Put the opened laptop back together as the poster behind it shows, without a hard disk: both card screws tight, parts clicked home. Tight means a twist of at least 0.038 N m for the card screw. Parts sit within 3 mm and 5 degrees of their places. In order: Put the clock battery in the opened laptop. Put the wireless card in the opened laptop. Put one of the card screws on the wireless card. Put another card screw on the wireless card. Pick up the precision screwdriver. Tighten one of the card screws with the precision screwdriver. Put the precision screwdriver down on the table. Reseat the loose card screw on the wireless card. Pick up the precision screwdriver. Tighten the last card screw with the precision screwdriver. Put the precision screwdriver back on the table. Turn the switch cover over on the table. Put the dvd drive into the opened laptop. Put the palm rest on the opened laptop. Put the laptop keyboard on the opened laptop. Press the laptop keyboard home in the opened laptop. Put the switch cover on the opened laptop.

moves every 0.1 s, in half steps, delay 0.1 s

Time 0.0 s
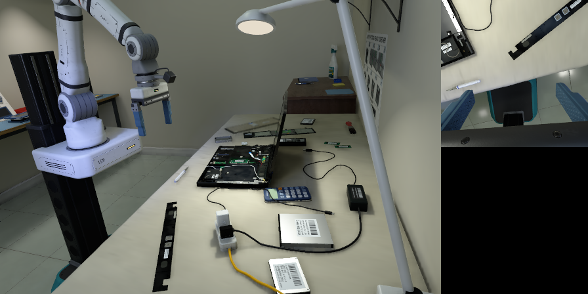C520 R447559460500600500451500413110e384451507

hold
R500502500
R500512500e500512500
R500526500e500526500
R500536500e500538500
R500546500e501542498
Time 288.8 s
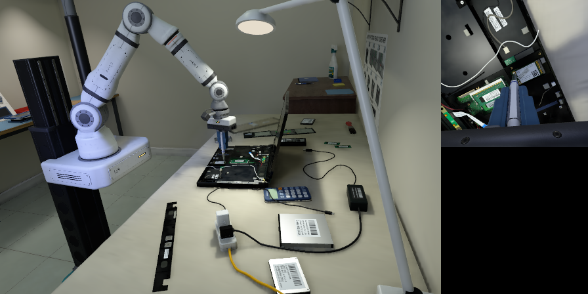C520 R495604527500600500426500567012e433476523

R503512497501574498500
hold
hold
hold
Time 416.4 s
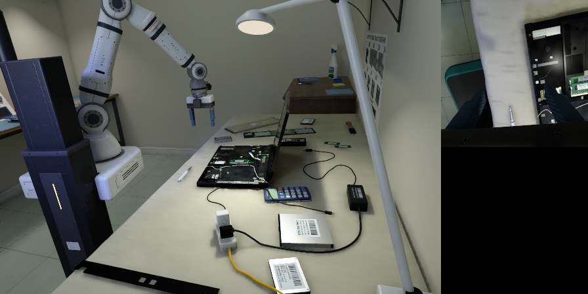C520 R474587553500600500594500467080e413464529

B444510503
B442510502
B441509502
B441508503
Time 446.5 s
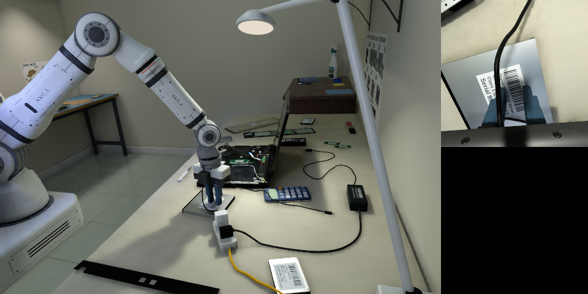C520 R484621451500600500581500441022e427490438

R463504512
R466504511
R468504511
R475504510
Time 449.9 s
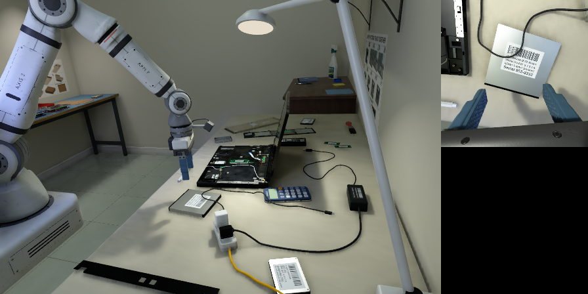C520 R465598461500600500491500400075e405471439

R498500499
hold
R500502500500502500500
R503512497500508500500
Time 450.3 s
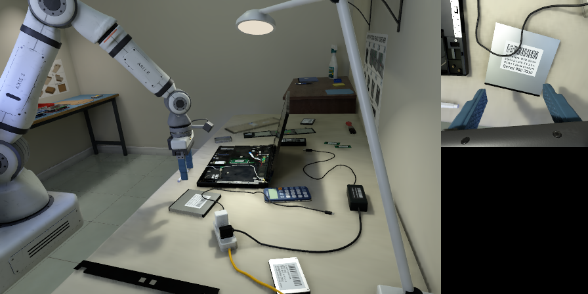C520 R464598461500600500489500401075e405471439

R507526494500516500500
R510546491500526500500
R513560488500534500500
R512566485500534500500
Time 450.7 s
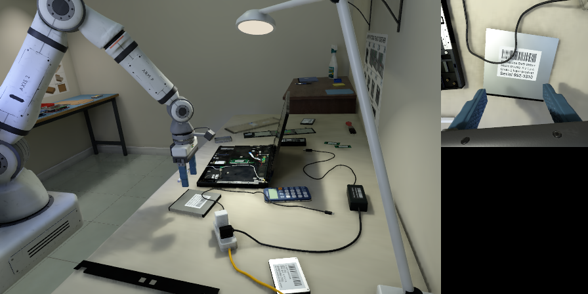C520 R466605459499600500475500403075e409474440

R511562487501528498500
R507550494501518498500
R503538497500508500500
R501526498
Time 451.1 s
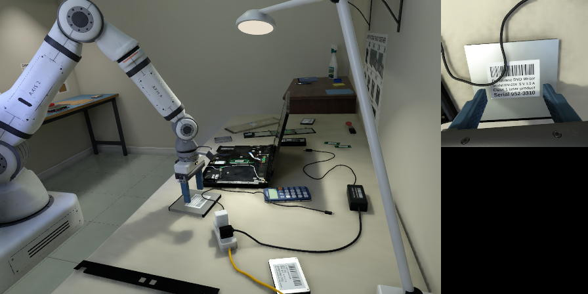C520 R468618457500600500458500409075e419482441

R498518499
R498512499
R500508500
hold
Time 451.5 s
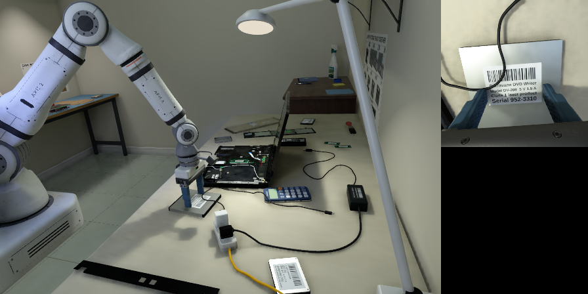C520 R468620457500600500458500409075e420484442

hold
R496506500
R492506503
R480506507
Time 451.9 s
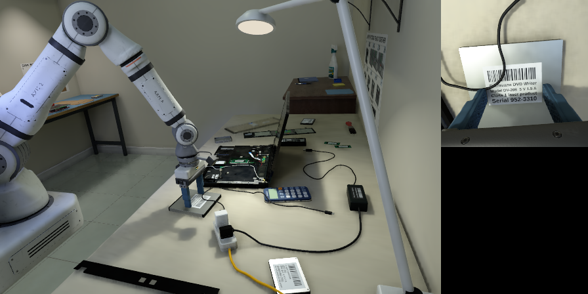C520 R468620457501600501457501409075e420483441

R468504511
R458504514499496502500
R453504517
R451504518497496503500
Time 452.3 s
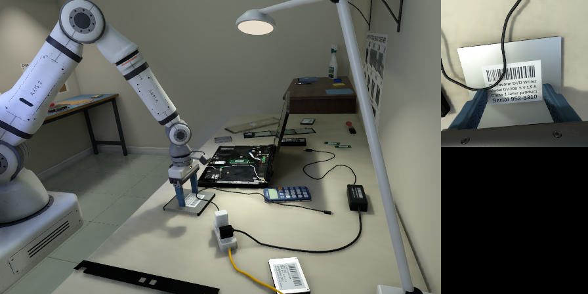C520 R462620460501600501458502409075e418482443

R451504518497496503500
R451504518
R450504520499496502500
R452504520499496504500
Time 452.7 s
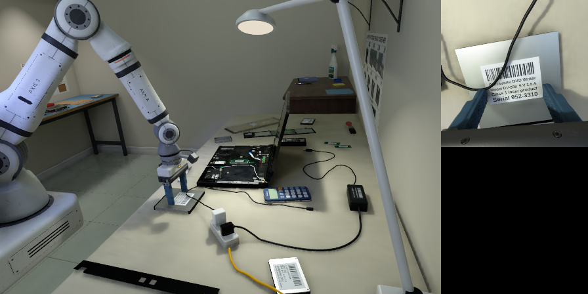C520 R452620464501600500460501409075e414479446

R452504520499496504500
R452504520499496504500
R451504522499494502500
R453504523
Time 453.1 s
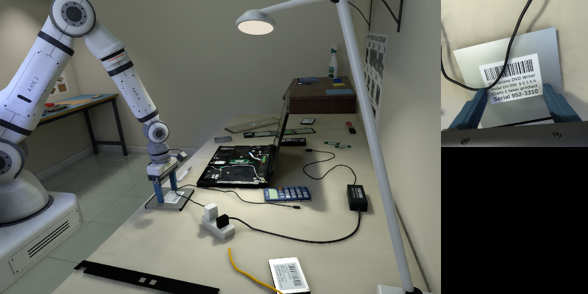C520 R443620468501600501462501408075e409477449

R454504521499496504500
R454504521499496504500
R456504520499496502500
R465504514
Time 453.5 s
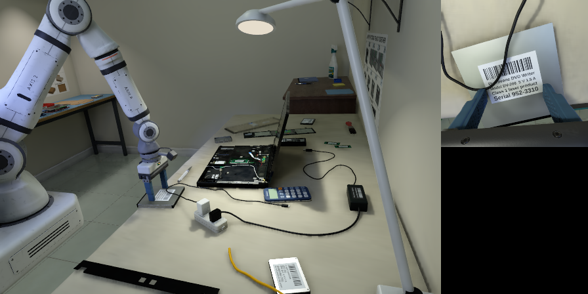C520 R434620473501600501464501407075e405476453

R476504508497496503500
R486504503
hold
hold
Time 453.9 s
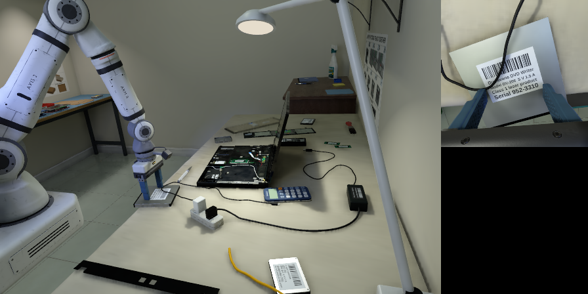C520 R430620474501600500465501406075e403475455

hold
R496500500
R496492499
R498472499
R503450497
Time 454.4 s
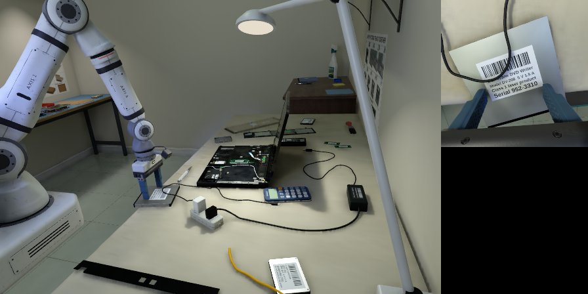C520 R430619474500600500465500406075e402475455

R508430497
R510420495
R508430495
R506452496
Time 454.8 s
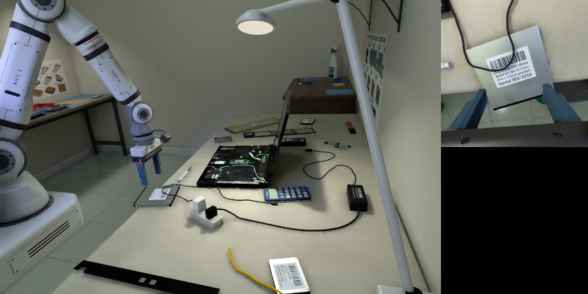C520 R431604473500600500466500406075e393467447

R503476499
hold
hold
hold
R509496493500502500500
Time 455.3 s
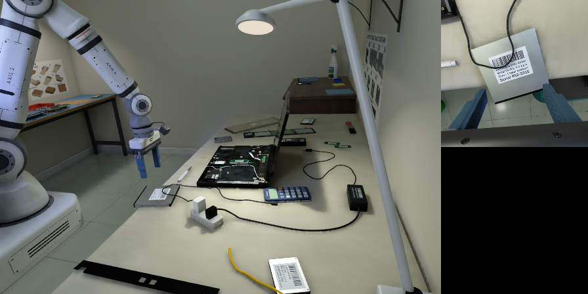C520 R432600473500600499466499406075e388464444

R519492484502506501515
R534484468502512501500
R549480454500516500500
R562476444498520499500
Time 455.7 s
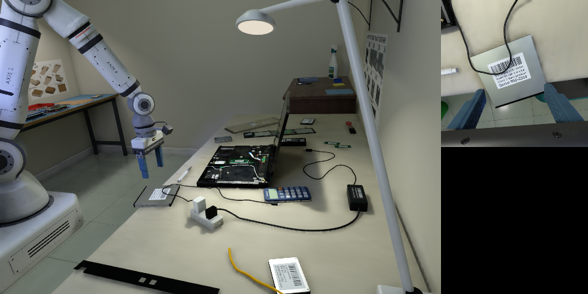C520 R436598469499600500461500408083e389464442

R568476438498524499500
R569476436500526500500
R567478436500526500500
R568482438498524499500
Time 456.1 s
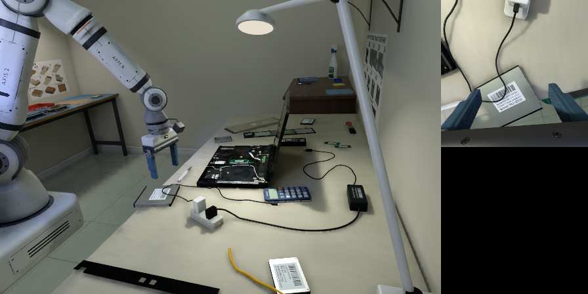C520 R450593457499600500446500416090e393464435

R568482438499524497500
R569482436499524497500
R567484436500524500500
R565488441500522500500
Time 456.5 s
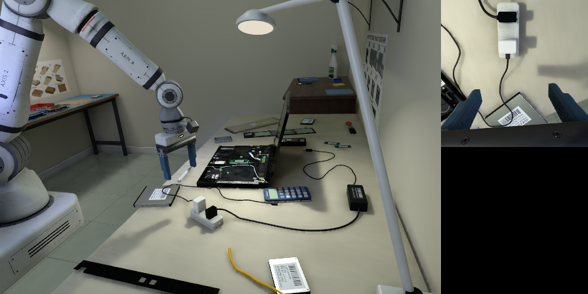C520 R466588441500600500430500428090e400467428

R558492449498518499500
R539494464498512499500
R523498479
R510498491
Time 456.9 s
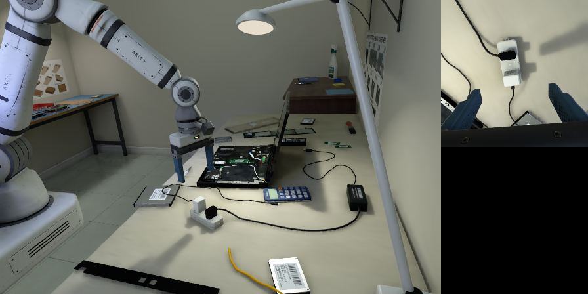C520 R476587432499600500422500437090e405470425

hold
hold
R500500500
R500502500
R502510501
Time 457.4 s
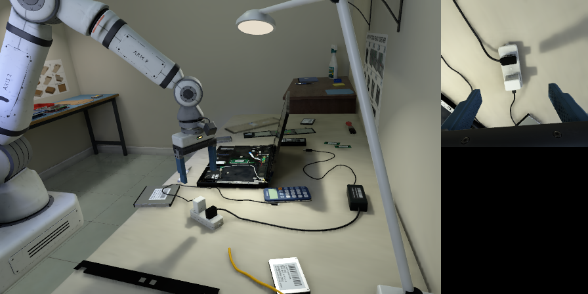C520 R477587431500600500422500437090e405470425

R501524503500498500480
R502544505500496500500
R503560508500494500500
R503570508500494500500
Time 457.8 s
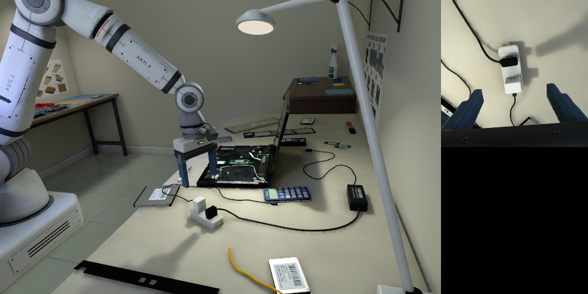C520 R478593432500600500424500435077e410473426

R502572507500494500500
R500568504
R501560503
R500552500
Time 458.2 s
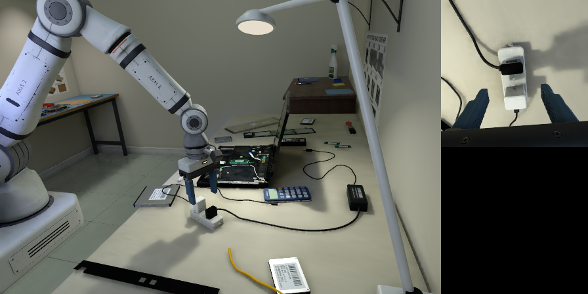C520 R478607433500600500426500433070e417478427

R500546500
R500540500
R500536500
R500528500
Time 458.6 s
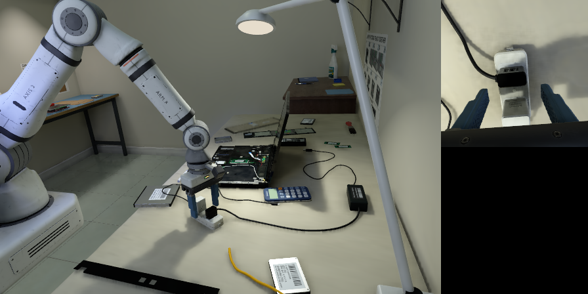C520 R478618433500600500426500433070e424485427

R500520500
R500514500
R500510500
hold
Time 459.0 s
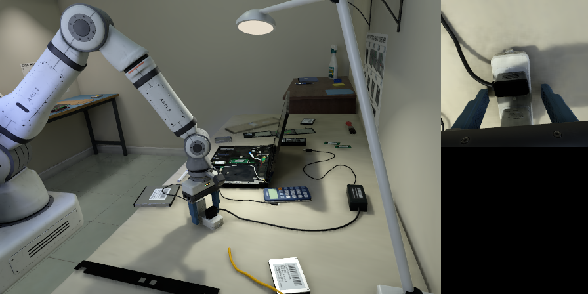C520 R478622433500600500426500433070e426487428

hold
hold
R500500500500500500497
hold
R500500500500500500497
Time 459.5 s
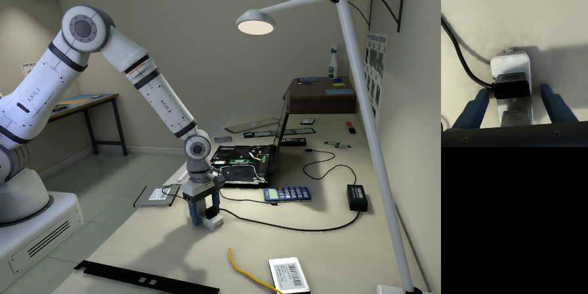C520 R478623433500600500426500433067e427487428

hold
R500500500500500500497
hold
R500498500500500500497
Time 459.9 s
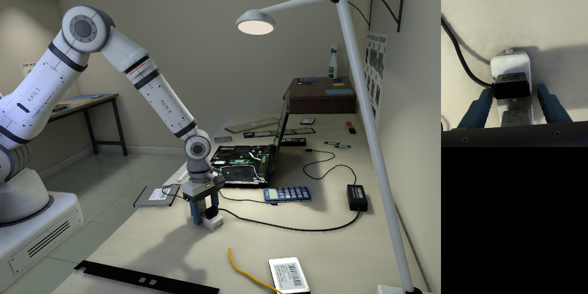C520 R478623433500600500426500433061e427487428

hold
R500500500500500500497
hold
R500500500500500500497
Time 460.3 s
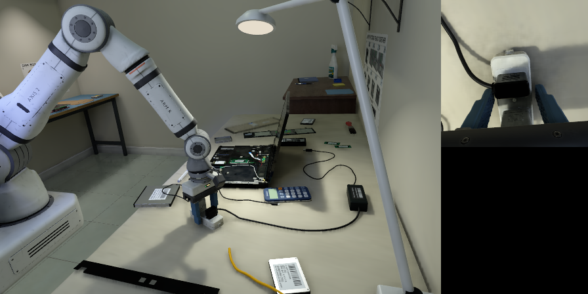C520 R478623433500600500426500433055e427487428

hold
R500500500500500500497
hold
R500500500500500500497
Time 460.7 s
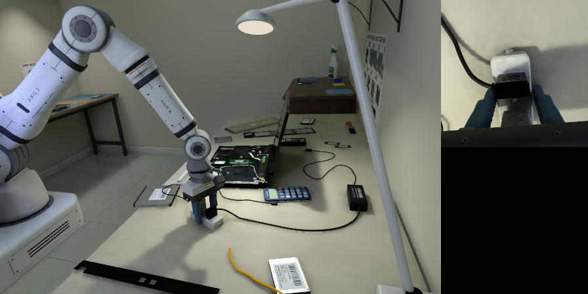C520 R478623433500600500426500433049e427487428

hold
R500498500500500500497
hold
R500498500500500500497
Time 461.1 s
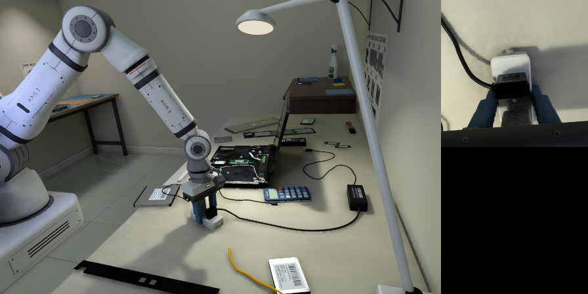C520 R478623433500600500426500433044e427487428

hold
R500500500500500500497
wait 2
R501498496500502500497
R504498491500506500500
R509498482500514500500
R514498473500520500500
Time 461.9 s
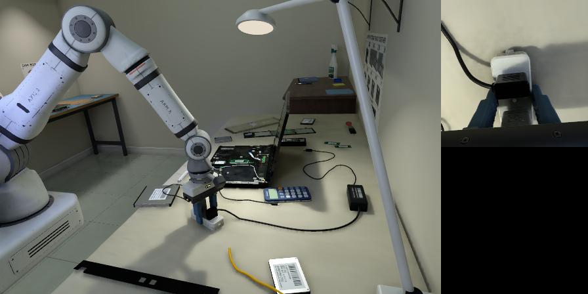C520 R479623432500600500424500435044e427487427

R519498467500524500500
R520498465500526500500
R520498465500528500500
R520498463500528500500
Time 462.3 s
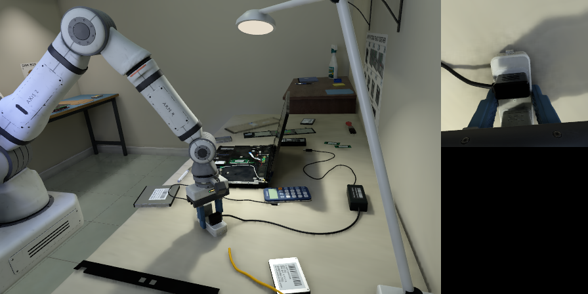C520 R483622425500600500413500450044e428489423

R520500463500528500500
R520500463500528500500
R519498467500526500500
R518498468498524499500
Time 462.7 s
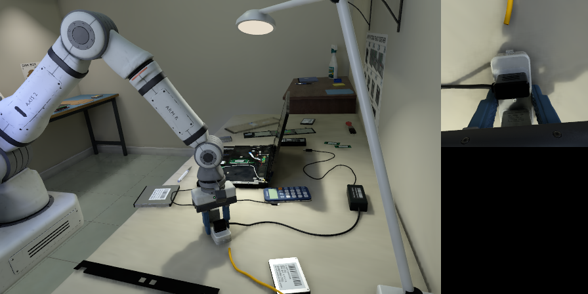C520 R487623417499600500405499470044e430491419

R513498477498518499500
R508498486501512498500
R503498493
hold
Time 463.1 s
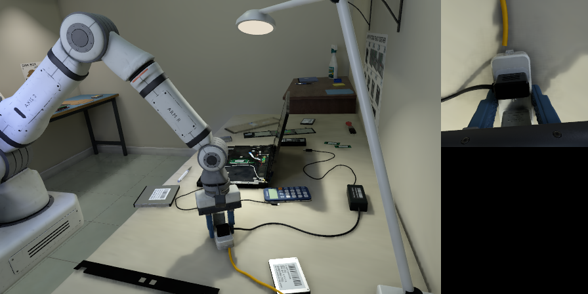C520 R489622413500600500402500481044e431492416

hold
hold
R502500501500500500490
R504500500500500500490
R506500500500500500490
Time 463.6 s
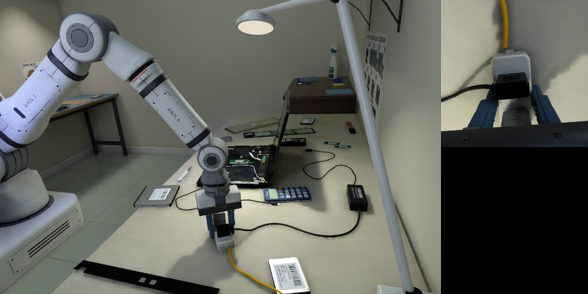C520 R490623412500600500402500481044e431492416

R509500499500500500519
hold
R504500500
hold
